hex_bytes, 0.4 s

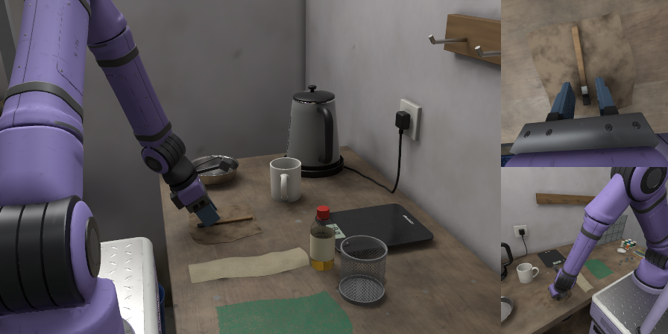R -119 544 997, 45 89 10, 22 0 -97, 36. Camera 576, -2 39 92, 100 4 0

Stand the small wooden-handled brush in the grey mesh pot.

7CB80A8818028098029E2
